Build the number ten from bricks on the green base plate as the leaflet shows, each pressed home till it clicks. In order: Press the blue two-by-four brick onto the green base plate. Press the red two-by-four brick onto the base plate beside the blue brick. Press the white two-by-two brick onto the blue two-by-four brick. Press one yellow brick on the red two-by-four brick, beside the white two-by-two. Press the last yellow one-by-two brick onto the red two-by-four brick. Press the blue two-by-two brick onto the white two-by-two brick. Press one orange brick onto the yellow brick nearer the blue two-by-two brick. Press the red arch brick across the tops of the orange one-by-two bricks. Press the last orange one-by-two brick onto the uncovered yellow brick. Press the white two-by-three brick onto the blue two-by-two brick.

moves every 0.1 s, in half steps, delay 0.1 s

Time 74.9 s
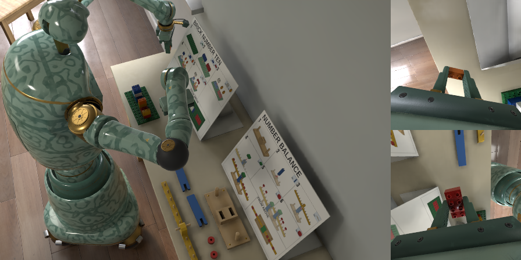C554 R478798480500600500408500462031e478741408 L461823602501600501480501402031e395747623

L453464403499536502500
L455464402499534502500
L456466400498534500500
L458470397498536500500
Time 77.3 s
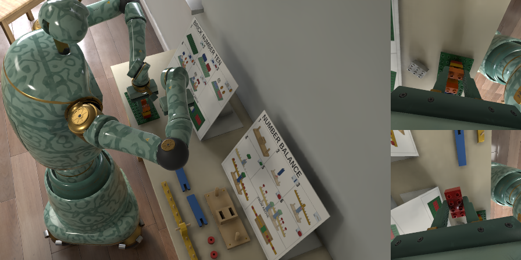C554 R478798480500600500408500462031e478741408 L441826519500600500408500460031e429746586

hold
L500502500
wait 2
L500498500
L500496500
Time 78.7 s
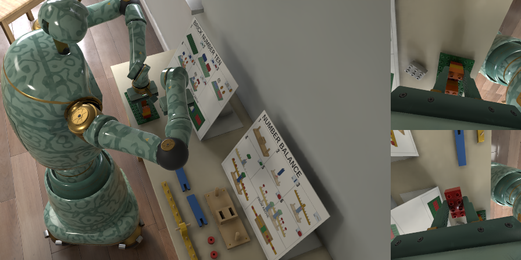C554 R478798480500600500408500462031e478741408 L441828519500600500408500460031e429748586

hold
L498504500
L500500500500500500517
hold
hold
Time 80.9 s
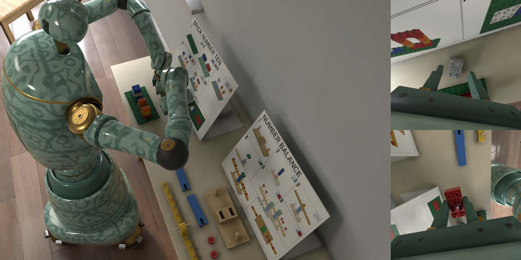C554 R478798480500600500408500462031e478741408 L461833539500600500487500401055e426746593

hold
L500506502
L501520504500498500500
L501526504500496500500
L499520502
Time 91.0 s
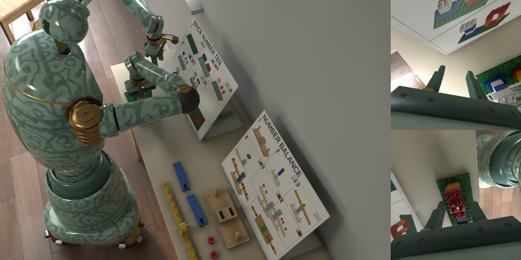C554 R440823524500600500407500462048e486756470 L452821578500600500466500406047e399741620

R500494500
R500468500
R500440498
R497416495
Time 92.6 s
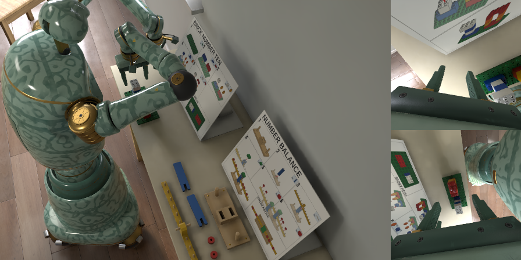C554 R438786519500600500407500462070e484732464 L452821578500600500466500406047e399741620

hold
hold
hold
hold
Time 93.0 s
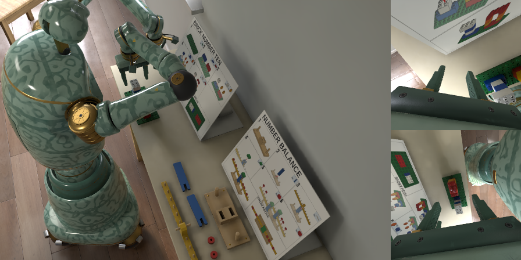C554 R438786520500600500407500462070e484732464 L452821578500600500466500406047e399741620

done
